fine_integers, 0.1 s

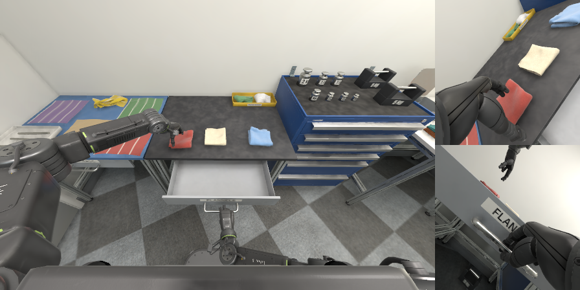R 337 -22 702, 59 5 -80, 80 5 60, 0, tips 12 35 104, 21 44 105, 4 40 103, -9 36 47, -18 35 42. L 612 198 922, -5 1 -100, -97 25 5, 74, tips 13 4 104, 20 -83 106, 5 -83 106, -8 -34 55, -18 -33 50. Base. Head 0 50. Camera 132 2 1448, 64 0 -77, 0 -100 0
33734,-2239,70155,18011,19257,6426,0,1201,3484,10354,2061,4378,10489,390,4000,10332,-873,3593,4683,-1840,3501,4235,61194,19777,92242,19018,-24578,-607,7436,1262,429,10436,1979,-8282,10554,533,-8253,10562,-843,-3366,5547,-1808,-3313,5008,0,0,0,-7,8732

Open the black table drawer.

32343,-2326,70197,18039,19364,6203,0,838,4951,9667,1780,3545,10148,408,3579,10073,-905,3534,4659,-1805,3502,4226,61154,19743,92283,19027,-24589,-609,7511,1267,432,10461,1980,-8316,10563,531,-8272,10562,-847,-3378,5519,-1783,-3317,5015,-10,-1,0,-16,8733
